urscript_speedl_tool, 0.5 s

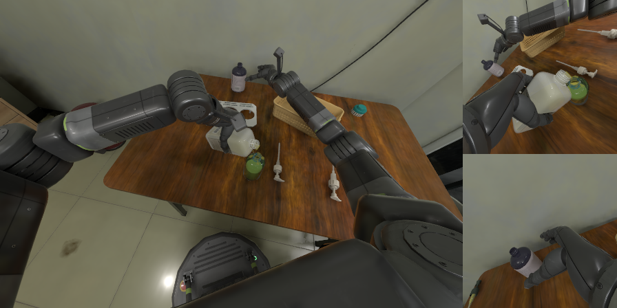R 123 389 700, -74 43 52, 57 1 82, 96, tips 15 -12 123, 21 106 124, 4 107 125, -12 107 122, -28 104 102. L 24 382 296, 9 99 -12, -62 -4 -78, 59, tips 18 -8 124, 20 -82 125, 4 -82 125, -13 -81 122, -28 -79 109. Base. Head -17 48. Camera 503, 4 84 55, 100 -5 0

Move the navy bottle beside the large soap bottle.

speedl(in_tool([0.006, 0.008, 0.075, -0.02, 0.01, 0.00]), a=5) # right
rq_move(0) # right
set_thumb([0.000, 0.008, 0.002]) # right
set_index([0.000, -0.004, 0.002]) # right
set_middle([0.000, -0.002, 0.000]) # right
set_ring([0.000, -0.007, 0.000]) # right
set_little([0.000, -0.004, 0.002]) # right
speedl(in_tool([0.000, 0.000, 0.000, 0.00, 0.00, 0.00]), a=5) # left
rq_move(137) # left
set_thumb([0.000, 0.000, 0.000]) # left
set_index([0.000, 0.000, 0.000]) # left
set_middle([0.000, 0.000, 0.000]) # left
set_ring([0.000, 0.000, 0.000]) # left
set_little([0.000, 0.000, 0.000]) # left
set_base([0.000, 0.000, 0.000])
set_head([0.00, 0.00])
